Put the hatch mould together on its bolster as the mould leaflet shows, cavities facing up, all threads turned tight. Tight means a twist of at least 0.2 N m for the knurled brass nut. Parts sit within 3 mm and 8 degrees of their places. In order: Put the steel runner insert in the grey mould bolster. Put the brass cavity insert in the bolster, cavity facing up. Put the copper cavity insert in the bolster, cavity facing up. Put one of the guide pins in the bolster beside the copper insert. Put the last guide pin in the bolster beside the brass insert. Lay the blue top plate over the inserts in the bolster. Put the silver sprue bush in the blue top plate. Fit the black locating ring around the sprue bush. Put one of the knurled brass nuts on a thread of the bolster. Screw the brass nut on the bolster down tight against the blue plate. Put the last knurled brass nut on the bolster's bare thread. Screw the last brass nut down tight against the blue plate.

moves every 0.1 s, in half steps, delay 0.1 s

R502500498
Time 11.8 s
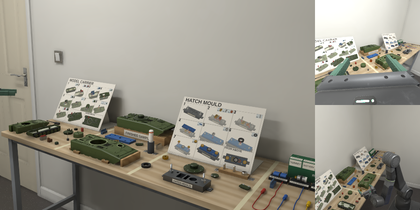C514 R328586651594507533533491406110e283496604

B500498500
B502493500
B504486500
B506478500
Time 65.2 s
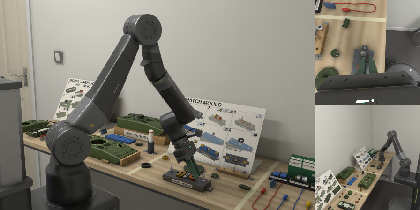C514 R544643537545587478457499410009e489506523

R498508500
hold
hold
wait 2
R498500500502500500512
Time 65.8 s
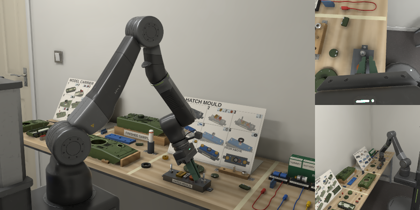C514 R544644537545586478457499410009e491507524

hold
hold
hold
hold
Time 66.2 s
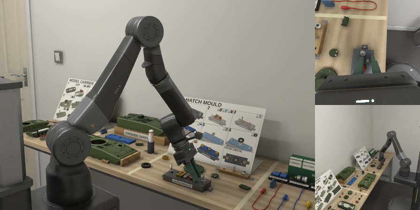C514 R544644537545587479457500410021e491507524

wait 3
R498480500
R504462503500498500500
R522452521500496500500
R546452542500494500507
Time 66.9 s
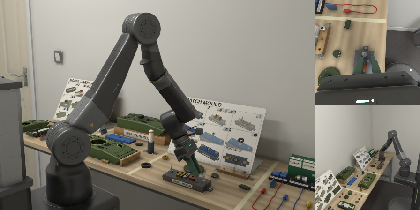C514 R546639538545587479458500409021e488505522

R563460558500490500500
R570470564500490500500
R576478567500490498500
R576484567500490498500
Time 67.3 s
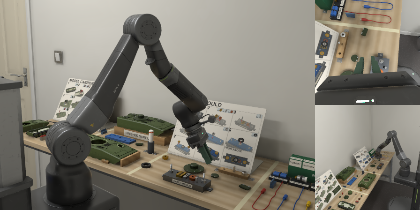C514 R560631551546587482464500407021e489505523

R576492567500492498500
R572500566500492498500
R560508556500492500500
R546514542502492500500
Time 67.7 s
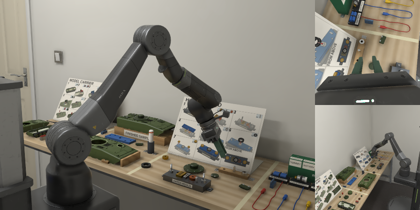C514 R577631566547587485470499405028e497514529

R529518527502494498500
R514518513
R503510505
R498502500
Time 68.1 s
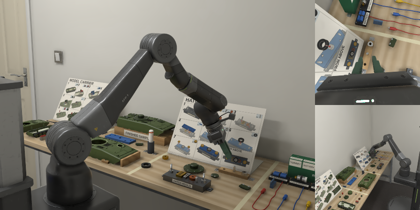C514 R583635572548587487473500404028e503520532

hold
hold
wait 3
R507510497
R515522495
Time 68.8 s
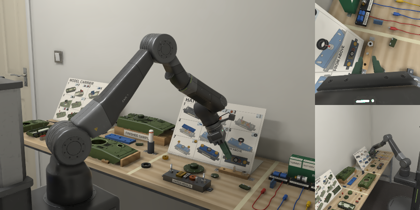C514 R582635572548587487473500404028e503521533

R518530494
R518530494
R515526495
R513520497
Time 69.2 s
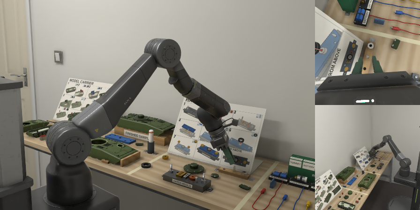C514 R587641570548587487473500404028e507525533

R509516496
R505512497
R500506498
hold
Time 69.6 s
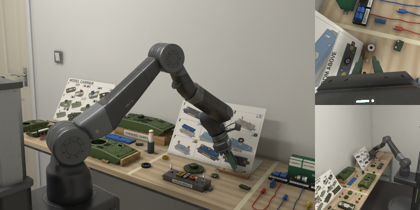C514 R589645570548587487473500404028e510529534

R498498500
hold
R498498500500500500472
hold
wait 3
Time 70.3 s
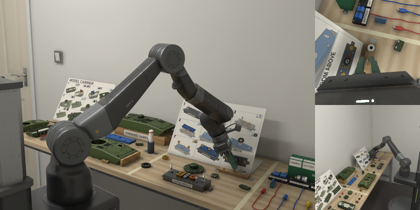C514 R589646570548587487473500404009e510529534

hold
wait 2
R498486500
R498472500
R494462499500498500500
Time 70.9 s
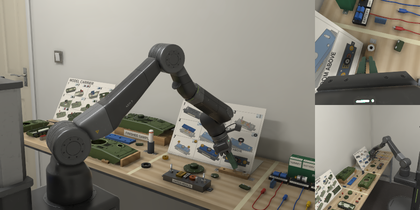C514 R589645570548587487473500404009e510528533

R486458497
R458454493500496500500
R428454491500494498500
R406460488500494498500
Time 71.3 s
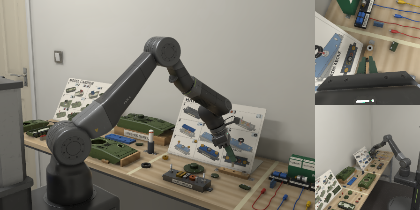C514 R585636569548587488475500403009e504521531

R399472487498492500500
R395482484498492502500
R395488484500494502500
R393492484500494502500
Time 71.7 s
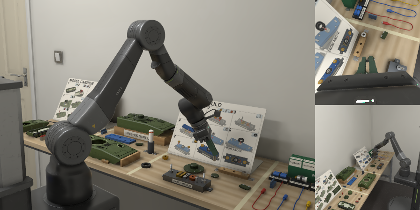C514 R564630566550586490481500402009e491508528

R393498484500492500500
R395506486500492500500
R401514487500494502500
R417522489500494502500
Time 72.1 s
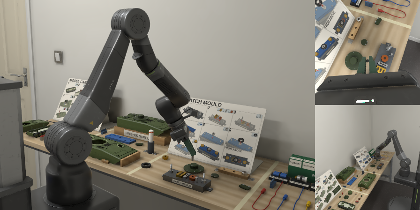C514 R540629563550586493487500401009e478500526

R435526488500494500500
R461526492
R480524496
hold
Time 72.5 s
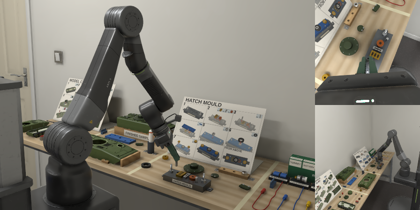C514 R526635560550586495490500400009e474500528

R498502500500498500500
hold
hold
hold
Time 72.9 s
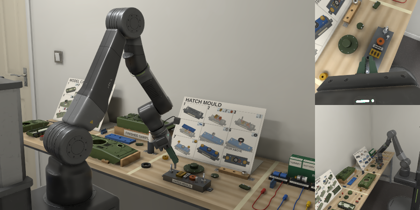C514 R525637560550586496491500400009e475500530

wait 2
R502502498
R509504498
R513506497
R511508496
R507510497
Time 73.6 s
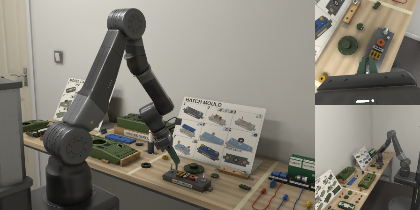C514 R527638560550586496491500400009e476501530

R502512498
R500512500
R498512500
R498514500500500502500
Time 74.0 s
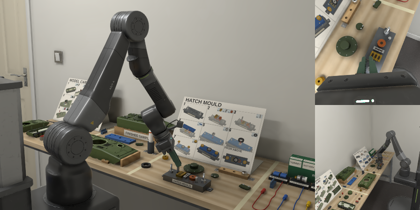C514 R528641560550586496491500400009e479503532

R498516498
R498512498
R498508498
hold
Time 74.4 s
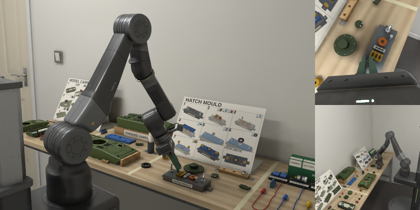C514 R528644560549587495491500400009e481505533

R498500500
hold
hold
R498500500502500500512
hold
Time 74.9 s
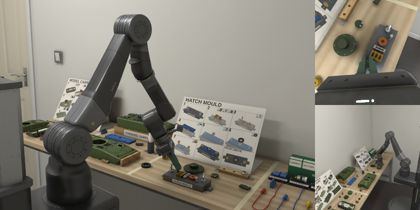C514 R528644560550587495491500400009e481505534

hold
R498500500500500500500
hold
hold
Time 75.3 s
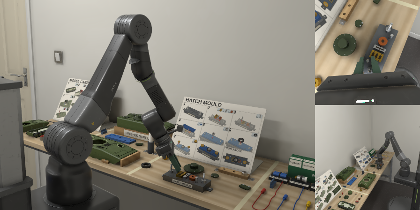C514 R528644560549587496491500400021e481505534

hold
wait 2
R498482498500498498500
R500460500503494496500
R500442502508486491500
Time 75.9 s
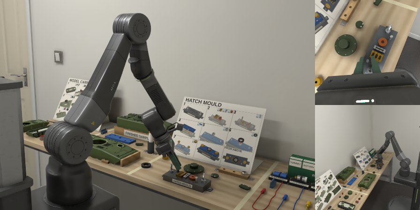C514 R528642560550586497492501400021e480504533

R501430506513480486500
R499426514514474482500
R497428524514470482500
R492440539513468484500
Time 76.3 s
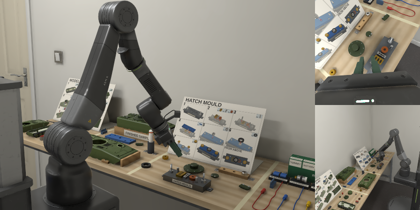C514 R529627563558580514510510401021e470496523

R487450550511468486500
R481462559509466488500
R479470563508464489500
R476478566506464491500
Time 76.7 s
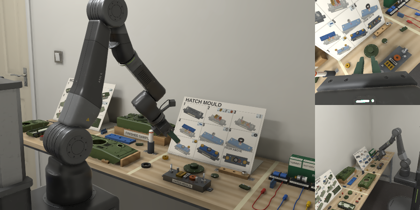C514 R525617574560572535536515408021e462492518

R473482568506464493500
R471486568506462493500
R469490567505462495540
R467494569503462495540
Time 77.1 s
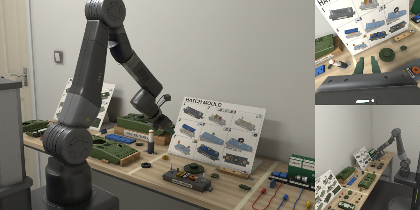C514 R519613590551567554561516423021e460492520

R467494569503462495540
R466496566503464496540
R464498564501464496540
R462500564501462496540
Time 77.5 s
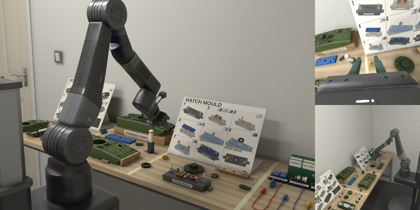C514 R512613605535565567581515443050e461494525

R462502564500462498528
R460504563500462498500
R458504563499462496500
R459506561499462496500
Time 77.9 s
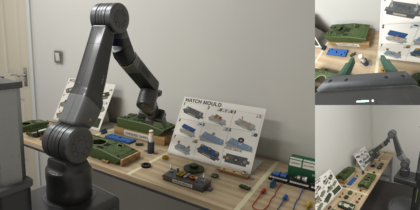C514 R503614619516564575594512469088e462497532

R457508558499464496500
R457510556499464496500
R455510556497462495500
R454512556497462495500
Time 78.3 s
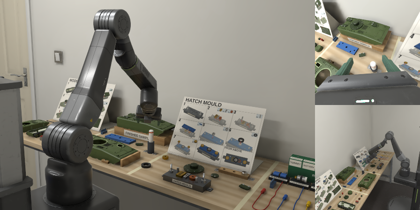C514 R494616633497566575600508497088e463501541

R454512554497464495500
R454514552495464495500
R454516552495464495500
R455518550495464493500
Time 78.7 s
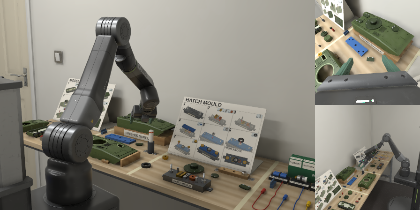C514 R484620645478569569597505525088e462507551

R453520547494464491500
R451520547494464491500
R453522547494464491500
R454528545492466490500
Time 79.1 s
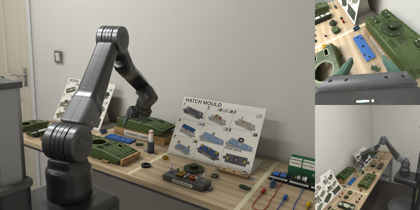C514 R473625656465574557586501551088e460515561

R452530543492466490500
R454534541490466488500
R460538536490468488500
R468540528490474490500
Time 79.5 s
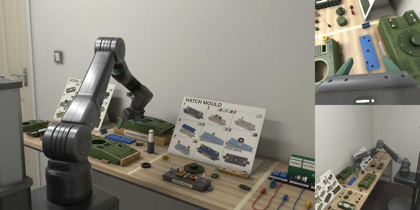C514 R463632666459581541569499572088e456525573

R476538517491480492500
R486530509493486492500
R493522503495490495500
R500510498
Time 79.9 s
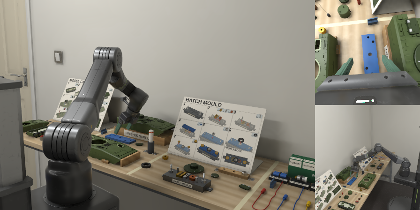C514 R458640670459586530558500581088e453535581

hold
hold
R498498498
R498502500
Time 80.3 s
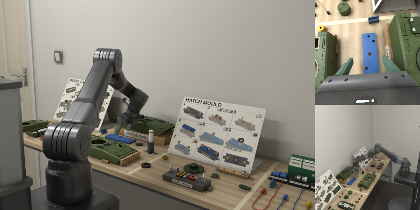C514 R458641670459586529557500582088e453537582

R493516505
R486532509
R481536510
R484532509
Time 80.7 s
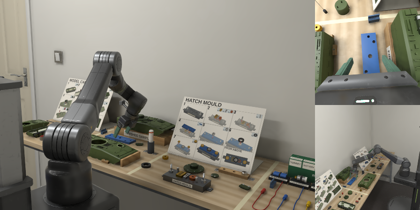C514 R456646672459586529557500582088e452540584

R487526505
R489518504
R496508501
R500500500
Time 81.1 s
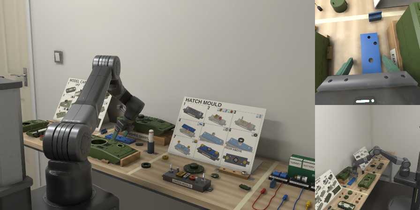C514 R453652674459586529557500582088e451544587

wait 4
R501498496
hold
R501496496
hold
hold
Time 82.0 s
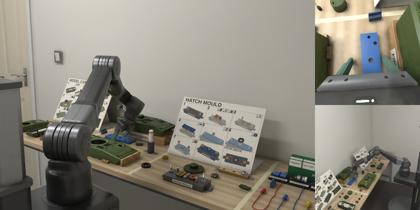C514 R453652674459586529557500582088e451545587

hold
R500498498500500500460
R500498498500500500460
R500498498500500500460
hold
R500498498500500500460
R499498496500500500460
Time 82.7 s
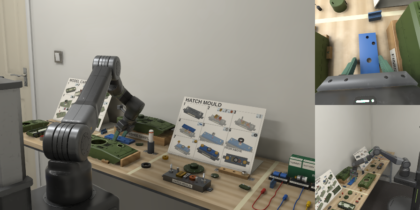C514 R454652674459587529557500582055e451545587

R499498496500500500490
R500498498500500500490
R500498498500500500490
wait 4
R500478498504504503500
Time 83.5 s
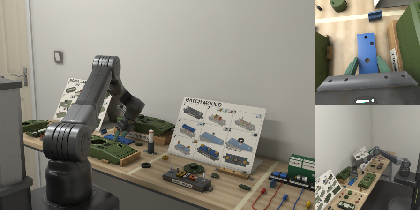C514 R454652674459587529557500582056e451545587

R500458500507510506500
R496434497512518509500
R494424489516526512500
R493428466513530515500
